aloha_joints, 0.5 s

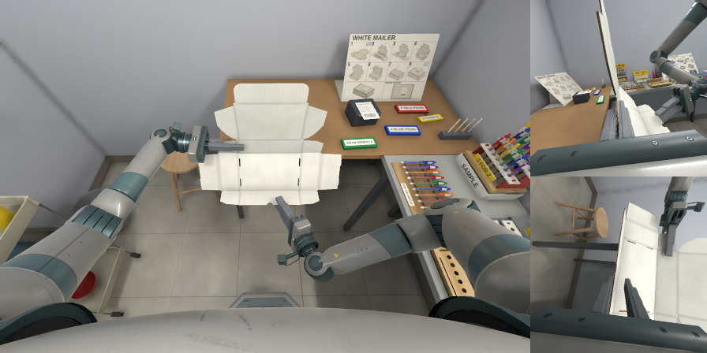R joints 43 32 -118 110 -53 -76 28, 493 -58 819, 89 37 -25, 27 0 96, 26. L joints 35 25 -33 65 123 -75 -92, 645 76 957, -1 -100 -9, -100 1 0, 2. Torso joints 824. Base. Head -1 56. Camera 127 -1 1537, 56 -1 -83, -1 -100 0
[0.603, 0.436, -0.576, 1.134, 2.139, -1.303, -1.608, 0.02, 0.744, 0.561, -2.055, 1.918, -0.921, -1.335, 0.488, 0.21, 0.824, 0.000, 0.000, 0.000, -0.014, 0.974]

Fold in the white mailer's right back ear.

[0.603, 0.434, -0.575, 1.129, 2.140, -1.306, -1.612, 0.00, 0.790, 0.764, -2.000, 2.206, -0.733, -1.236, 0.691, 0.18, 0.824, 0.000, 0.000, 0.000, -0.014, 0.974]
